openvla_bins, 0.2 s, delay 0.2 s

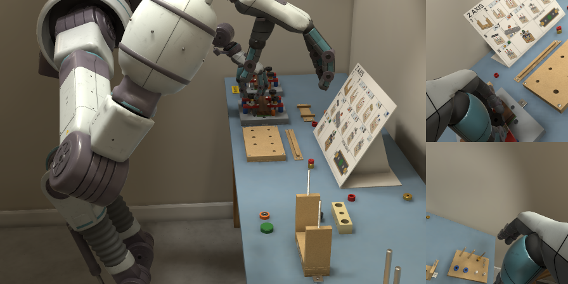R 131 -122 1064, 5 90 43, 97 6 -24, 119, tips 21 -14 152, 30 130 154, 6 130 155. L 148 -186 2250, 2 91 42, -97 -8 23, 23, tips 21 -37 153, 34 -80 155, 9 -81 154. Base. Camera 1696, -3 -91 -42

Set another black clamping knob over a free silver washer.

128 128 128 128 128 128 255 128 128 128 128 128 128 128 128 128 128 128 128 128 128 128 19 128 128 128 128 128 128 128 128 128 128 128 128
